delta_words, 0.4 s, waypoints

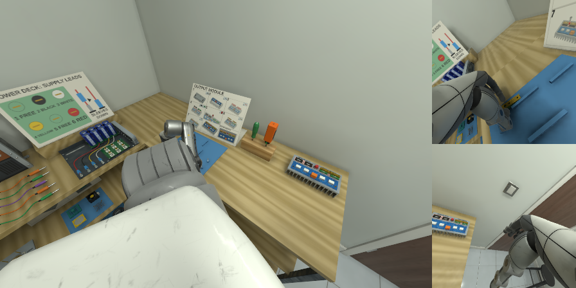R 472 254 106, 0 100 0, 89 0 46, 104, tips 9 -10 133, 25 112 135, 7 113 135, -11 113 131. L -285 642 643, -2 100 1, 74 2 -67, 8, tips 17 -34 122, 18 -68 124, 7 -47 80, -11 -43 72. Base. Head 63 45. Camera 660, 0 70 71, 100 0 0

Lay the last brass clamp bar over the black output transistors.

R right 0 tipaway 0 L down 9 tipaway 0 open 1t500501500i499500500m500501500r500500500 B500500500
